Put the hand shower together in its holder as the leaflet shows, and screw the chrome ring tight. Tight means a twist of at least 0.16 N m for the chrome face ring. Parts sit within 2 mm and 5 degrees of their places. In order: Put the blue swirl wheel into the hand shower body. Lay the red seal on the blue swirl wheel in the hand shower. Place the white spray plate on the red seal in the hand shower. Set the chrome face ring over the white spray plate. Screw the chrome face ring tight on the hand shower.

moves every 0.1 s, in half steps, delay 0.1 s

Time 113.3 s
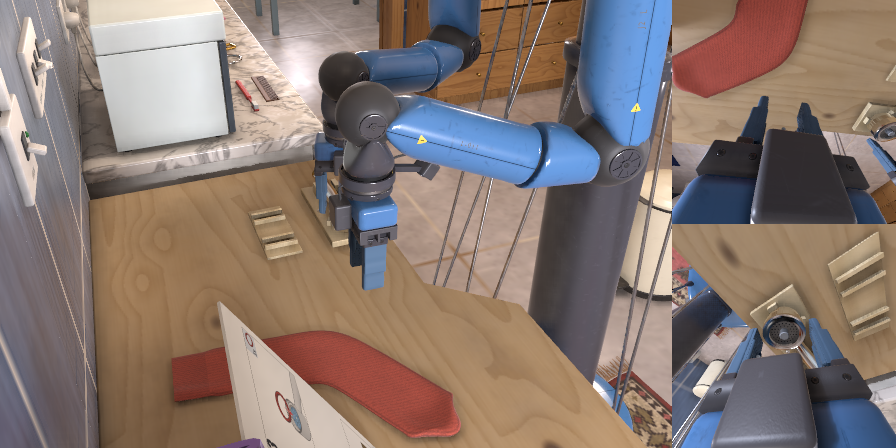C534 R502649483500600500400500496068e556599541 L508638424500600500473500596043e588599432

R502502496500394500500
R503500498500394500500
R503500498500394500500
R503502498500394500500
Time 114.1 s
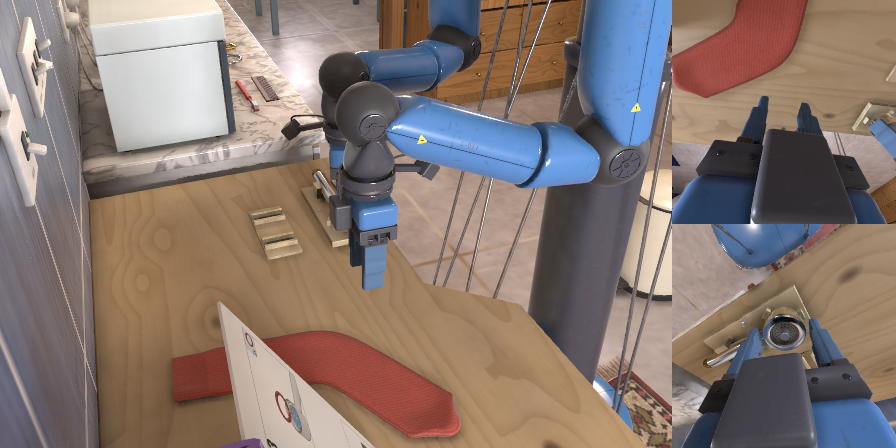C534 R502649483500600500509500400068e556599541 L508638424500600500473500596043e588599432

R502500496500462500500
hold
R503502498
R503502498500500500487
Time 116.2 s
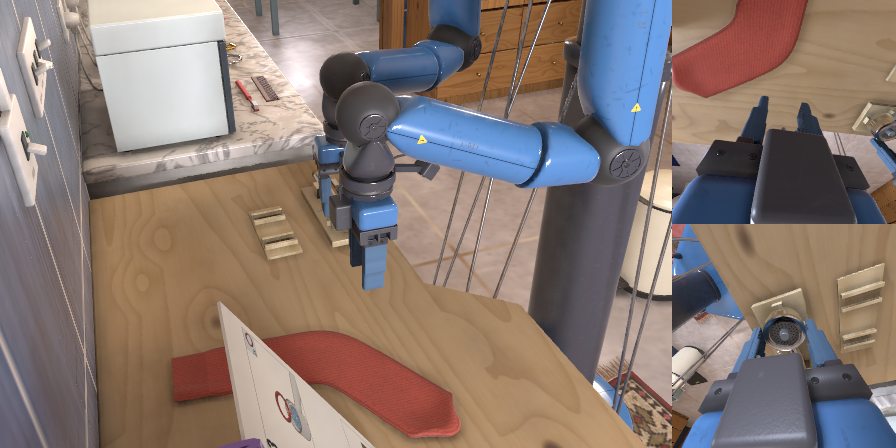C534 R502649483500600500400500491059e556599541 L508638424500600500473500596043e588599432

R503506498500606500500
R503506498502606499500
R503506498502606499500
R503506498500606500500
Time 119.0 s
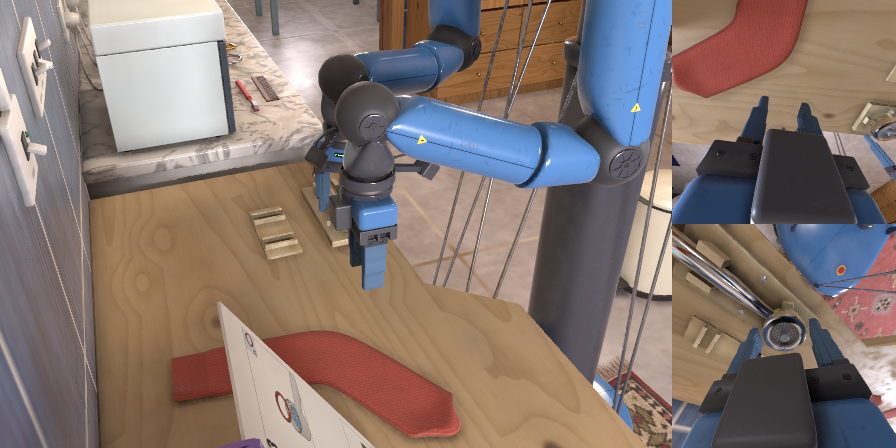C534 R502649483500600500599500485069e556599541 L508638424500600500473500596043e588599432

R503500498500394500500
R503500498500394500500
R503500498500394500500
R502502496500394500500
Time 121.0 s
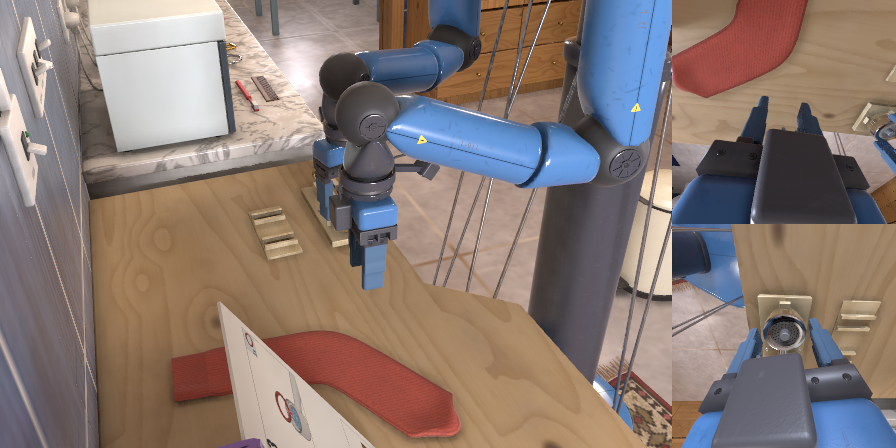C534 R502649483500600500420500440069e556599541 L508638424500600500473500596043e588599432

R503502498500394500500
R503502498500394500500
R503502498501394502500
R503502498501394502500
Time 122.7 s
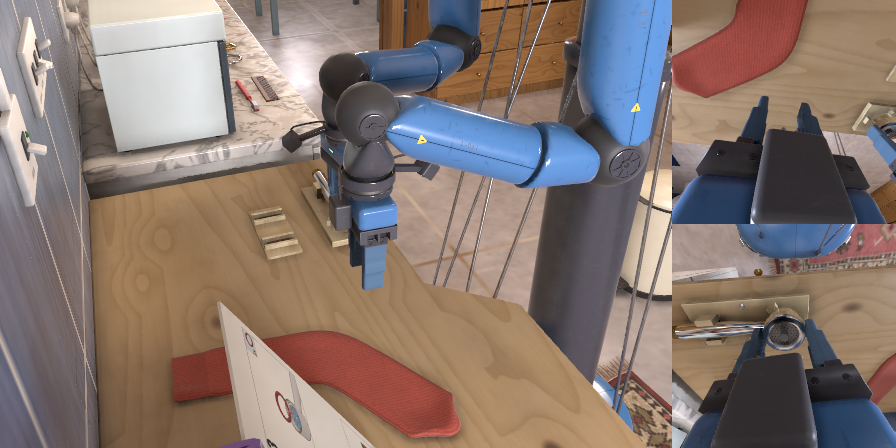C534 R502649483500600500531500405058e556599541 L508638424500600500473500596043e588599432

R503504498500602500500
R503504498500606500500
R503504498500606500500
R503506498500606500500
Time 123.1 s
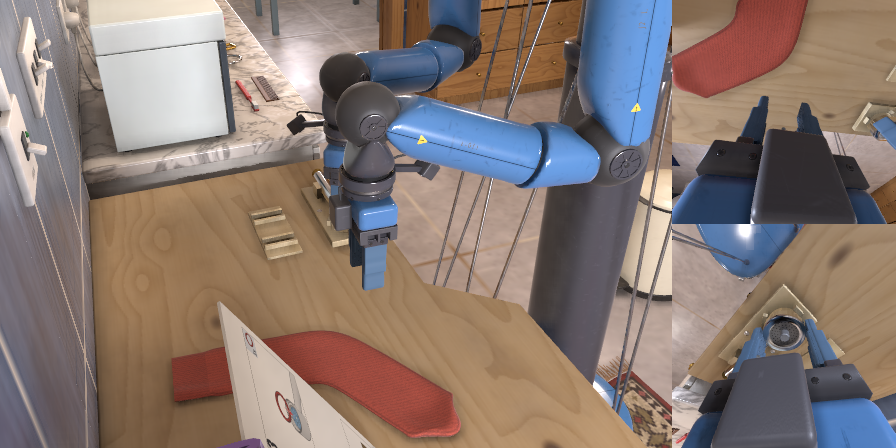C534 R502649483500600500454500411058e556599541 L508638424500600500472500596043e588599432

R503506498500606500500
R503506498500606500500
R502506499500606500500
R503506498500606500500
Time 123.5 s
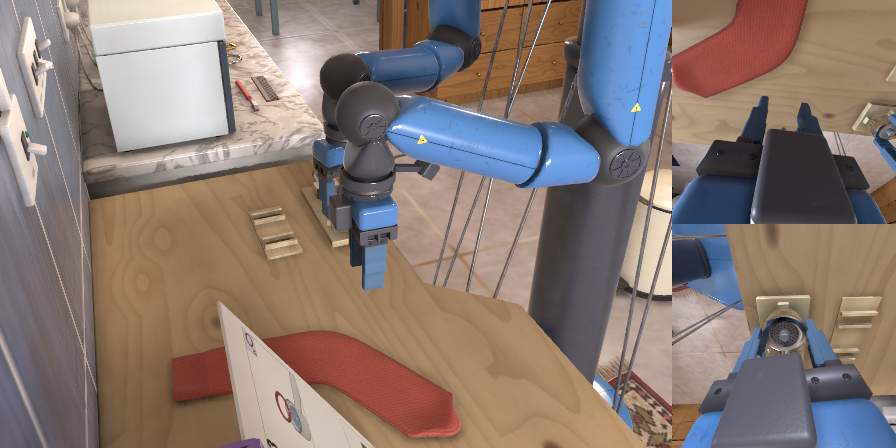C534 R502649483500600500408500462058e556599541 L508638424500600500472500596043e588599432

R503506498500606500500
R504506499500606500500
R504506499500606500500
R504506499502606499500
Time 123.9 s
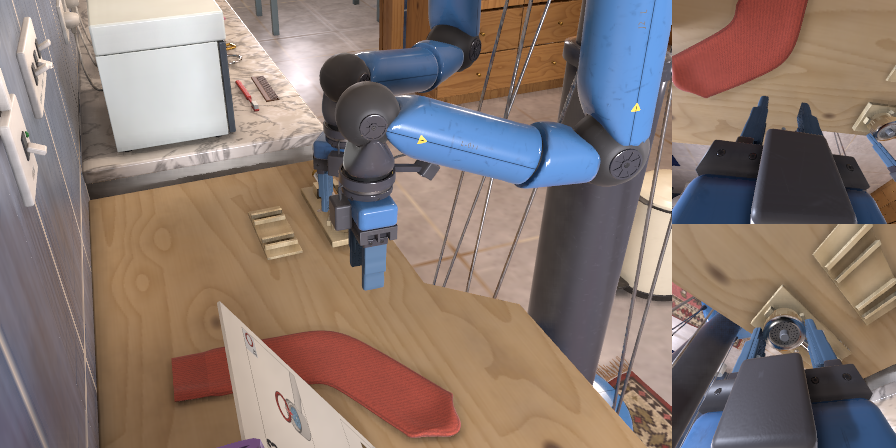C534 R502649483499600500413500550058e556599541 L508638424500600500472500596043e588599432

R504506499502606499500
R504506499500606500500
R504506499500606500500
R504506499500606500500
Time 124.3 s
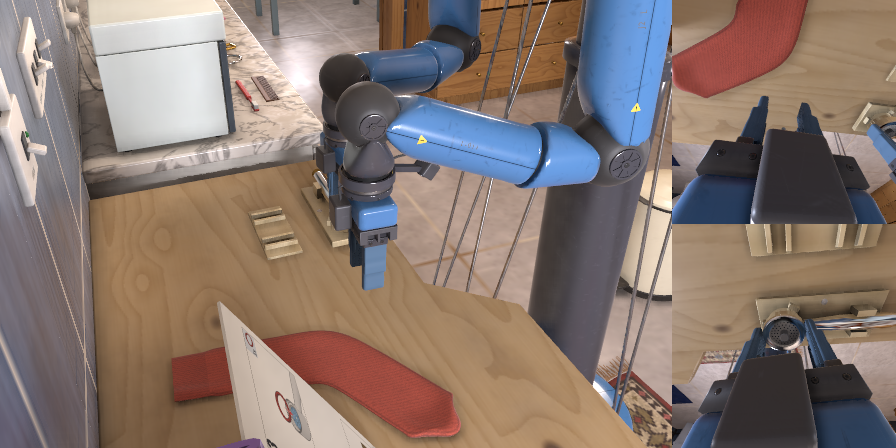C534 R501649483500600500466500594058e556599541 L508638424500600500473500596043e588599432

R504506499500606500500
R506506498500606500500
R505506496500606500500
R505506496499606498500
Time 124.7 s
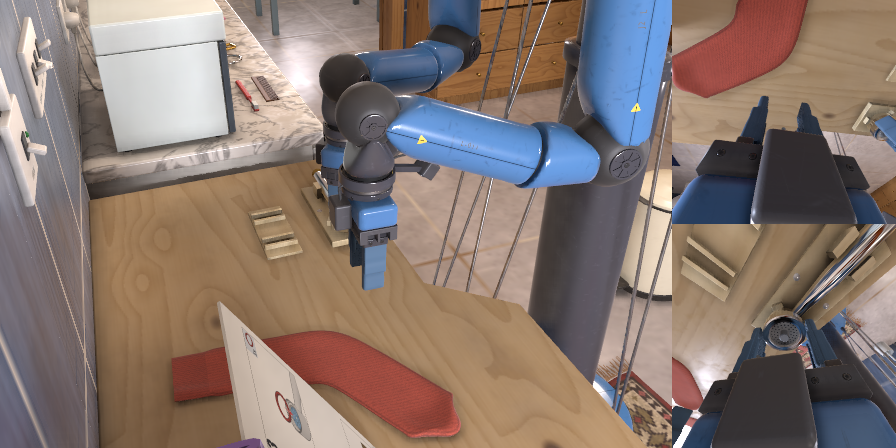C534 R501649483500600500545500589058e556599541 L508638424500600500473500596043e588599432

R505506496499606498500
R505506496500606500500
R505506496500606500500
R505506496500606500500
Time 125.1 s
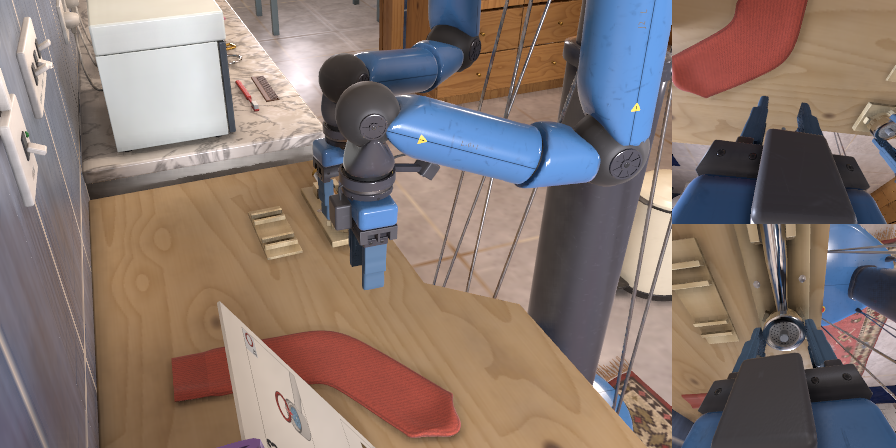C534 R502649483500600500598500520058e556599541 L508638424500600500473500596043e588599432

R505506496500606500500
R503506498500600500500
R506504498502566499490
R506504498500526500500
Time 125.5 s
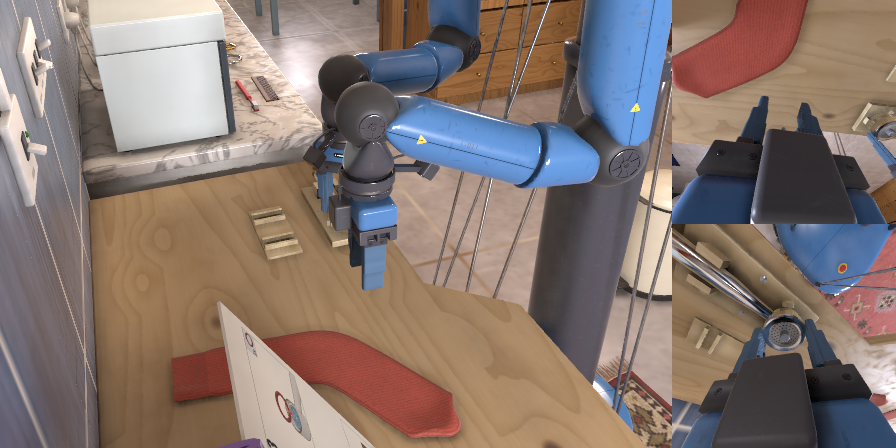C534 R501650483500600500590500457059e556599541 L508638424500600500472500596043e588599432

R506502498500508500490
R506502498502504499490
R506502498502504499490
hold
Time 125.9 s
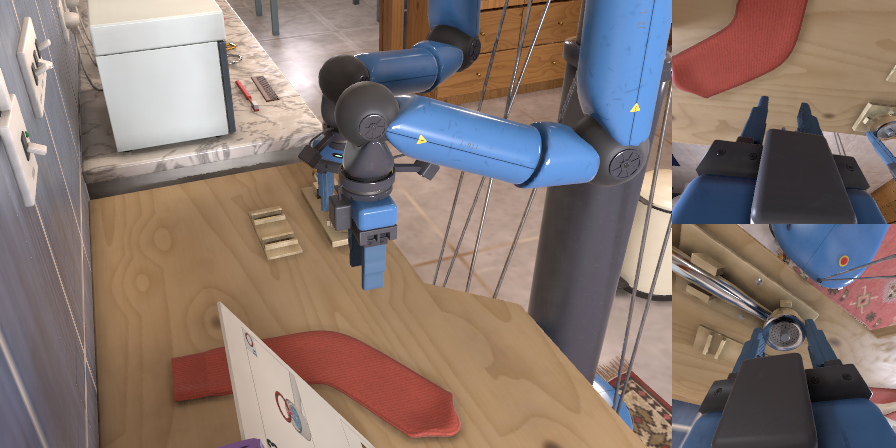C534 R501650483500600500589500455058e556599541 L508638424500600500472500596043e588599432

hold
hold
R506502498499502498517
hold
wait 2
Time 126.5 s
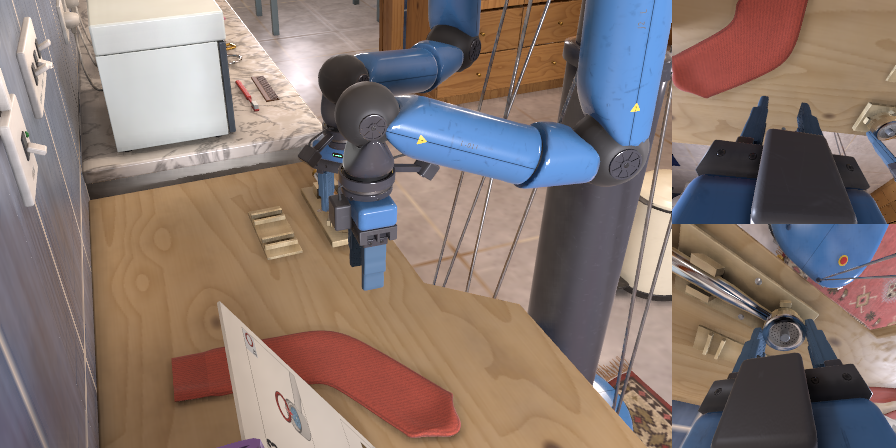C534 R502650483500600500589500454068e556599541 L508638424500600500473500596043e588599432

R503502498
hold
R503494498500496500500
R503478498501488502500
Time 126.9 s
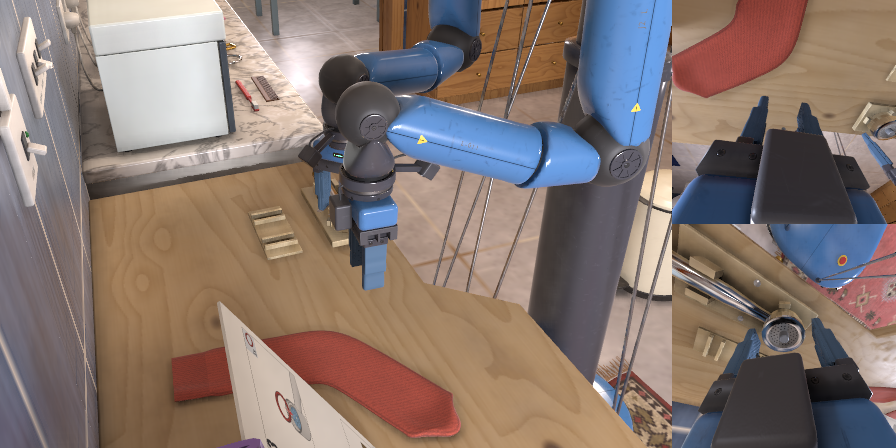C534 R502650483500600499589499454075e556599541 L508638424500600500473500596043e588599432

R502454496498486504500
R501424494492488506500
R501410494489492508500
R501412494488498511500
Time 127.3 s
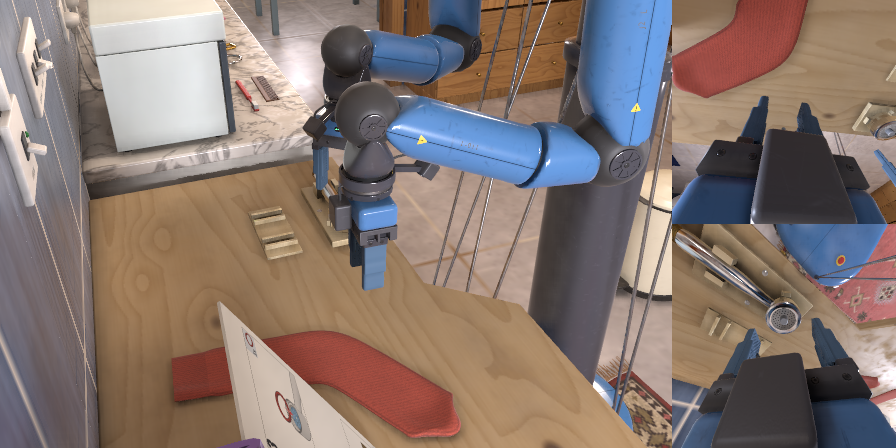C534 R501634483496600494593501463075e556599541 L508638424500600500472500596043e588599432

R501430494492500509500
R502454496494500505500
R502474496497500502500
hold
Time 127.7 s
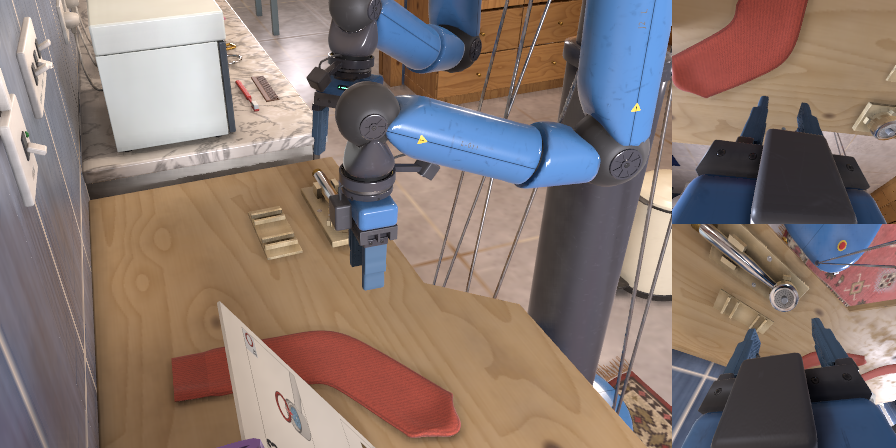C534 R501622482491599488593504463075e556599541 L508638424500600500473500596043e588599432

hold
hold
hold
hold
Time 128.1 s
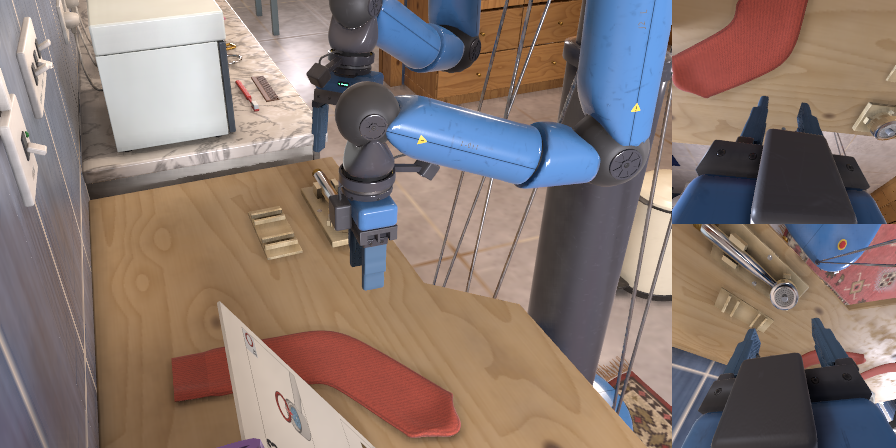C534 R501622482491599488593504463075e556599541 L508638424500600500473500596043e588599432

hold
hold
hold
hold
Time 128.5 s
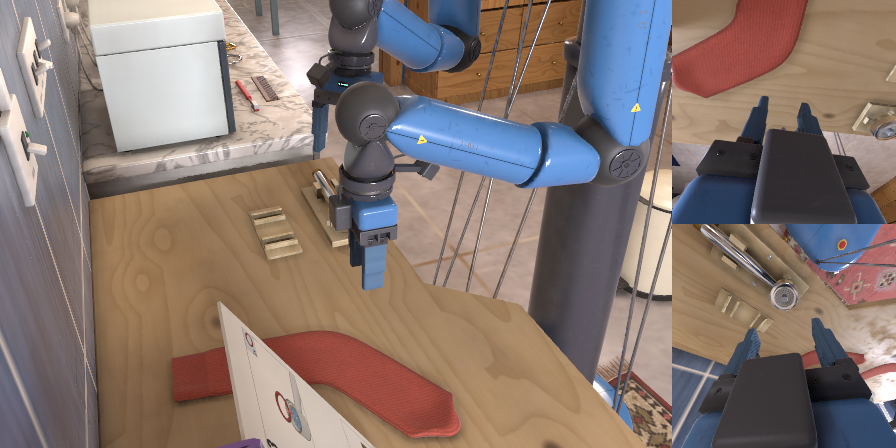C534 R501622482491599488593504463075e556599541 L508638424500600500473500596043e588599432

done
